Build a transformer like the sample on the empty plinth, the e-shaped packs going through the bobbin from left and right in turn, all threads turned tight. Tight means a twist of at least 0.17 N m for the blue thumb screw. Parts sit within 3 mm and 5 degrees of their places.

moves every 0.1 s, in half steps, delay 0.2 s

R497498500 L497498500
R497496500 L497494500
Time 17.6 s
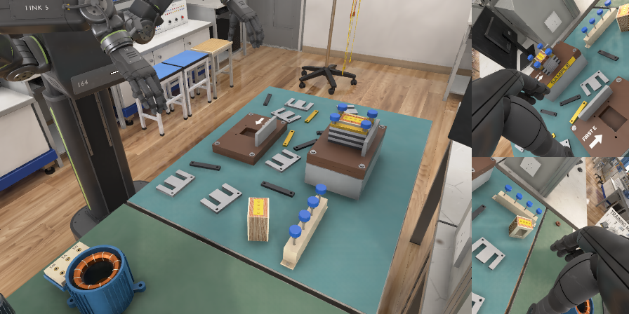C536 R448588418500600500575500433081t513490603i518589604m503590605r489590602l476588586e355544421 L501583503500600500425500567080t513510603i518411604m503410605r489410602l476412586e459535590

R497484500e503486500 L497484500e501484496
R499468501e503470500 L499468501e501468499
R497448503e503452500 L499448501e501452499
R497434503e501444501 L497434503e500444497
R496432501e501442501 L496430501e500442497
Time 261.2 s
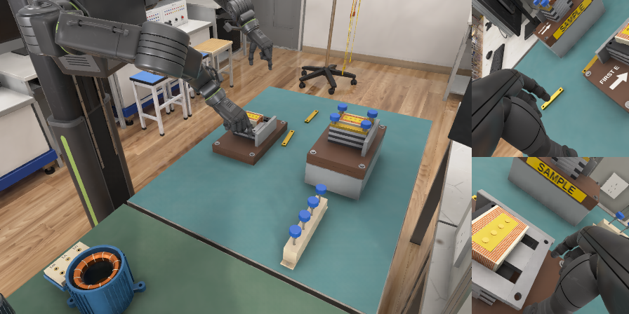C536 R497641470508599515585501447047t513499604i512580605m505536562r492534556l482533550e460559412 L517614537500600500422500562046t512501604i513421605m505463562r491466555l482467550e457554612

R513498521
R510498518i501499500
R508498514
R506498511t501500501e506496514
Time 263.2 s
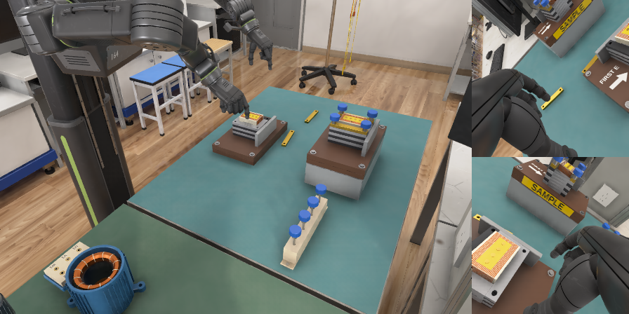C536 R495626472509598515585500447046t512499604i513579605m505536562r492534556l482533550e460546413 L517614537500600500422500562046t512501604i513421605m505463562r491466555l482467550e457554612

Li500499500
Lt500501500i500498500
Lt500504500i500495500
Lt500507500i500493499
Lt500508499i500493499
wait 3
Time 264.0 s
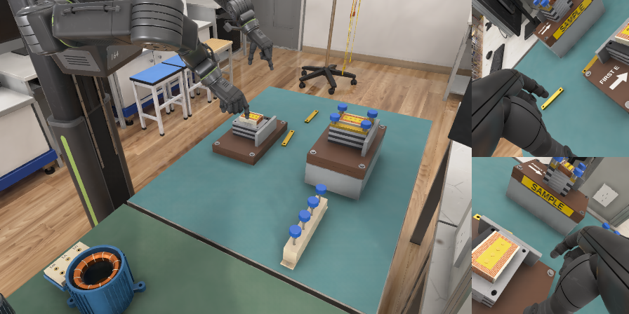C536 R494626471509599515585500447046t512499604i513579605m505536562r492534556l482533550e460546412 L517614537500600500422500562057t512508604i513413604m505463562r491466555l482467550e457554612

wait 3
R496496487500498500500e496488496 L506506494t500492501i500506501
R492494472497494500500e489476483 L516516487500498500500t500488497i500511495
R486490443496486501500e472466455 L537534475t500486491i500512491
R478486415494478503500e452462426 L557552461501496499500t500488487i500508488e575490448
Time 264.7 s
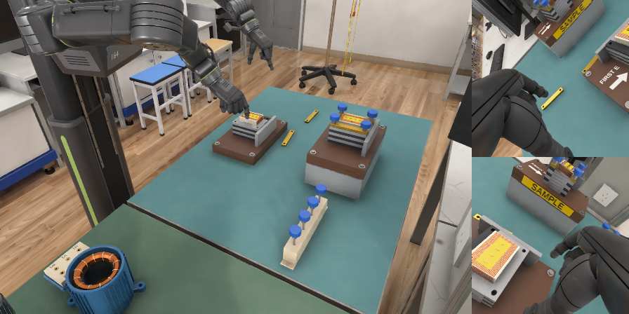C536 R494626471509599515585500447046t512499604i513579605m505536562r492534556l482533550e460545412 L518614536500600500422500562057t512509604i513415605m505463562r491466555l482467550e458554611

R472480384494470503500e424458395 L578570448501494499500t500490490i500508490
R466476363493466504500e392478362 L594584438501494499500t501489494i501510494
R461474350493462504500e355512339 L604594434501494499500t501489498i501510497
R459474344490460504500e326542338 L608598433500492497500t500497499i500503499
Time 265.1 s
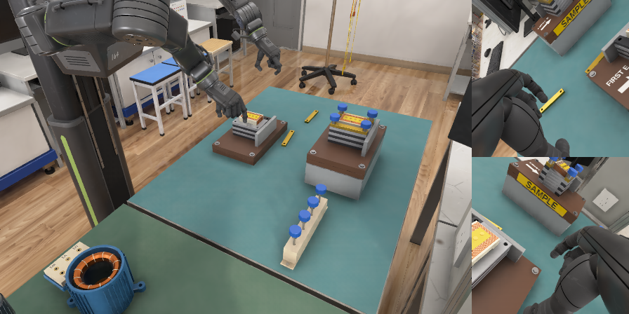C536 R492624460507599513590500456046t512499604i513579605m505536562r492534556l482533550e454540403 L525622532500600500420500561032t513491593i513430594m505463562r491466555l482467550e467553605

R459476341489460503500e304560356 L608600430500492497500t500493498i501507498m500500498r500500499l501500499
R459476341487460501500e293566384 L605598433500492497500t500500499i500503500m500501500r500501500l501500500
R459476339487460501500e298554418 L594590441t501500500m500500501
R460474343489460500500e314540448 L578578451499494496500t500501501i500500501m500500501
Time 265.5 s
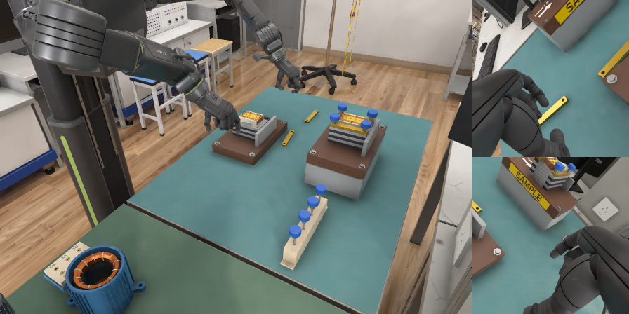C536 R486620436502600509597500476046t512499604i513579605m505536562r492534556l482533550e429543378 L542637522499600501418499558018t513482590i514439591m505463562r491466555l482467550e484557587

R463476354490464499500e339532471 L554562466t500494499i501508498m500500498r500500499l500500499
R467478375490468499500 L531548480t500499500i500499500m500500499r500500501l500500501
R474484405493476499500 L514532492m500500501r500500501l500500501
R483486435494482500500 L507516499i499496501m500500501
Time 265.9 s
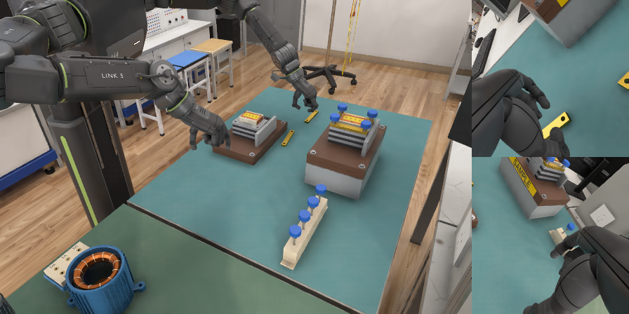C536 R480617411500600504600500498046t512499604i513579605m505536562r492534556l482533550e398551367 L556650513499600501417499555014t514480590i514443591m505463562r491466555l482467550e492565570

R490492465
L501500501500500500500
L499500501l500500499
hold
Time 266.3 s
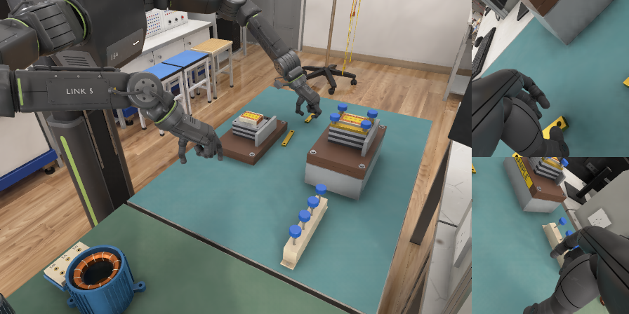C536 R477614398500600501600500509046t512499604i513579605m505536562r492534556l482533550e386553367 L558654512500600500416500555015t514480590i514441591m505464562r491466556l482467551e493568566

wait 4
R497500503 L497498503
hold
hold
hold
L497506503
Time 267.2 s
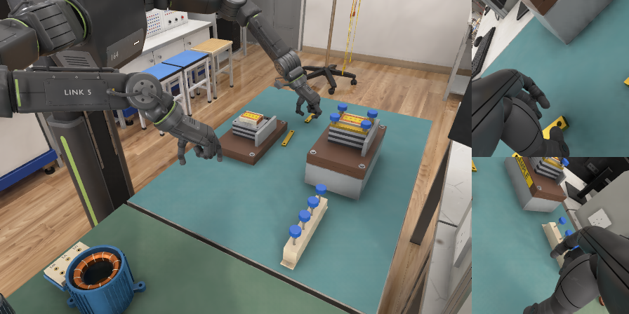C536 R476614398500600500600500510046t512499604i513579605m505536562r492534556l482533550e386553367 L558654512500600500416500555015t514480590i514441591m505464562r491466556l482467550e493568566

L499514504
L499524504
L500530503
L499528501
L499524501
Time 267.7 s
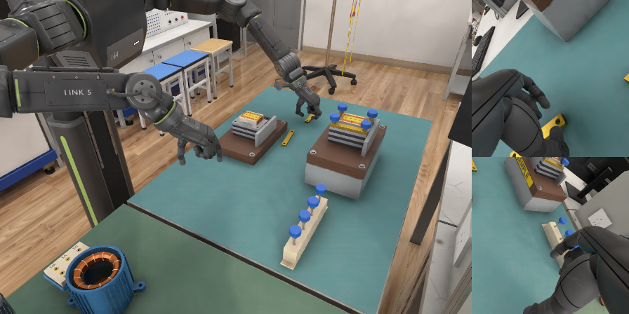C536 R476615398500600500600500510046t512499604i513579605m505536562r492534556l482533550e386553367 L558656512500600500416500555015t514480590i514441591m505464562r491466556l482467550e492569565

L499516501
hold
hold
Li500499501
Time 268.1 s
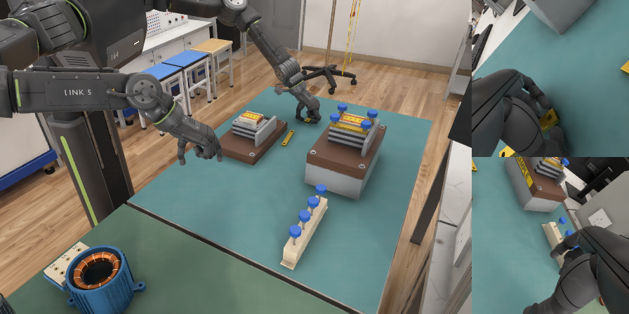C536 R476615398500600500600500510046t512499604i513579605m505536562r492534556l482533550e386553367 L558660512500600500416500555015t514480590i514441591m505464562r491466556l482467550e492572564

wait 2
Lt500495500i500504501
hold
Lt501496500
Lt501498500i501504501
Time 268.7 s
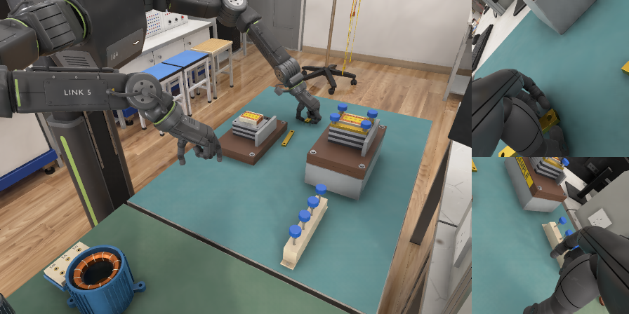C536 R476615398500600500600500510046t512499604i513579605m505536562r492534556l482533550e386553367 L558661512500600500416500555012t514478590i514443591m505464562r491466556l482467550e492572563

Li500504501
Lt500498500i500504500
Lt500497500i500504500
Lt500497500i500504501
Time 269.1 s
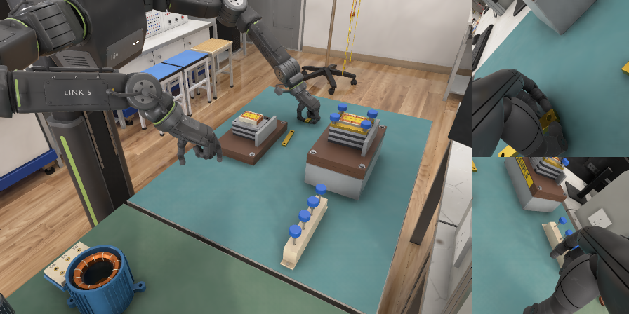C536 R476615398500600500600500510046t512499604i513579605m505536562r492534556l482533550e386553367 L558661512500600500416500555007t515475590i515448591m505464562r491466556l482467550e492572563

Lt500498499i500503499r500500499
Lt501490495i502509495m500500498r500500498l500500498
Lt502483491i503515490m500500497r500500497l501500498
Lt502482490i503516490
Lt502481489i503518489m500500497r500500498l501499498
Lr500500498
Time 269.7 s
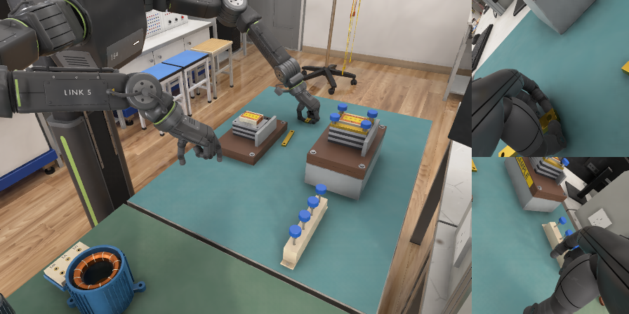C536 R476615398500600500600500510046t512499604i513579605m505536562r492534556l482533550e386553367 L558661512500600500416500555004t515474590i516450591m505464560r492467553l482467548e492572563

L496500501t502481489m500500497r500500498l500500498
L496494501i503518488r500500498l500500498
L496486501
L496474501m500500498r500500498l500499498
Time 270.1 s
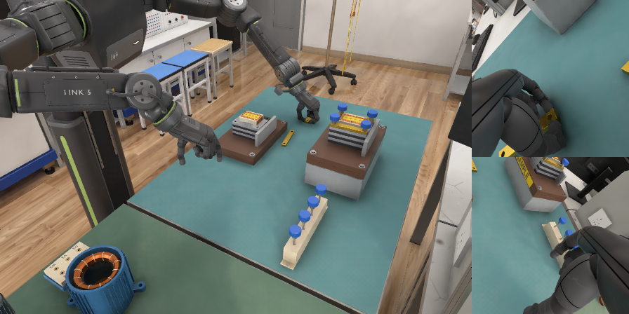C536 R476615398500600500600500510046t512499604i513579605m505536562r492534556l482533550e386553367 L558661512500600500416500555004t515473590i516450591m505464557r492467551l482467546e492572563

L494468500500502500500
L489466497500506500500
R499498501 L477468491500512500500m500499498r500499499l500499499
L465468487500520500500
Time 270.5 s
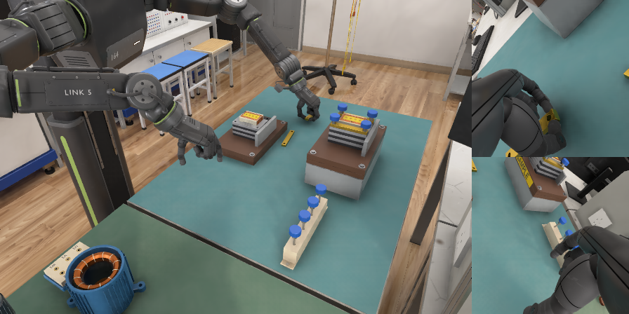C536 R476615398500600500600500510046t512499604i513579605m505536562r492534556l482533550e386553367 L558657512500600500417500555004t515473591i516450592m506464555r492467549l482466544e492570565

L448464478501532501500
L428458470504546501500e497460525
L413450463504556501500r500499499e497456525
L398446457504564501500
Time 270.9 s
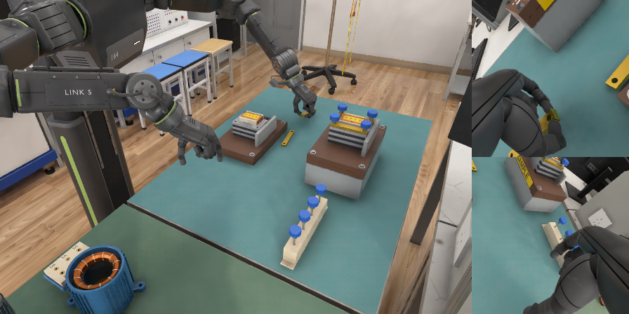C536 R477614398500600500600500510046t512499604i513579605m505536562r492534556l482533550e386553367 L553652510500600501424500565004t515473591i516450592m506463553r492466548l482465543e492567568

L393444454504566501500
L390442451506568500500
L390444451506570500500
L390446451506570500500
